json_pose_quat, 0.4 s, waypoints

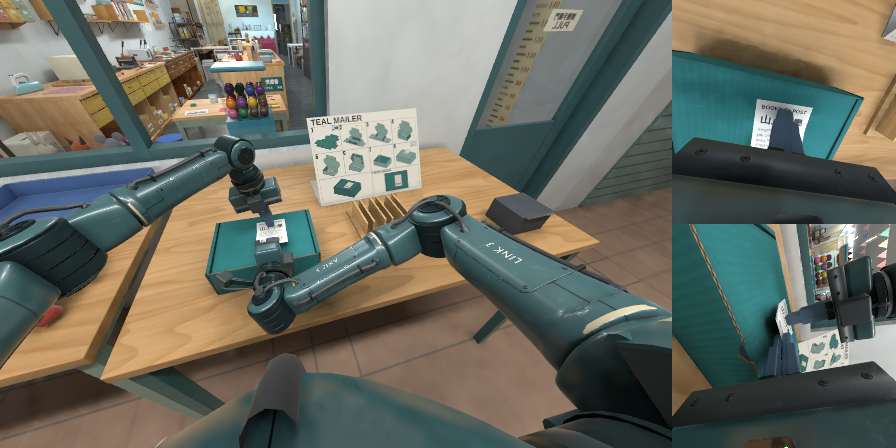R 511 62 100, 97 7 -25, 25 1 97, 0. L 599 69 96, 10 -14 -99, 6 -99 15, 0. Base. Head -11 41. Camera 111 -17 492, 74 -15 -66, -20 -98 0
{"right": {"position": [0.511, 0.062, 0.100], "rotation": [0.417, 0.539, 0.577, 0.450], "gripper": 0.000}, "left": {"position": [0.599, 0.069, 0.096], "rotation": [0.072, 0.996, 0.034, 0.045], "gripper": 0.000}, "base": [0.000, 0.000, 0.000], "head": [-0.199, 0.719]}

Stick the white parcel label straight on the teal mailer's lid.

{"right": {"position": [0.511, 0.062, 0.102], "rotation": [0.414, 0.542, 0.578, 0.448], "gripper": 0.016}, "left": {"position": [0.599, 0.069, 0.093], "rotation": [0.072, 0.996, 0.034, 0.044]}, "head": [-0.198, 0.719]}
